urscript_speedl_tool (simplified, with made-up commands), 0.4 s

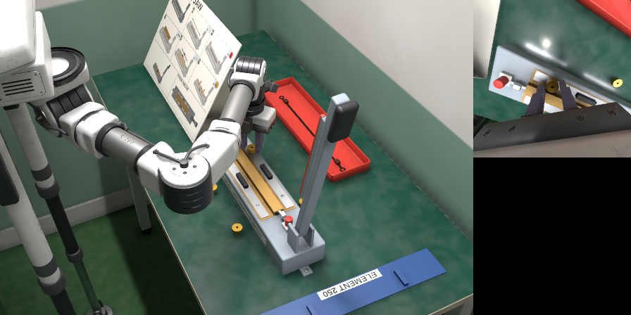R 5 966 1066, -1 100 1, 90 1 -43, 29. Base. Camera 1055, -2 69 73, 100 3 0

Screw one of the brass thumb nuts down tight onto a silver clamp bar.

speedl(in_tool([0.001, 0.001, 0.000, 0.00, 0.01, 0.24]), a=5)
rq_move(219)
set_base([0.000, 0.000, 0.000])
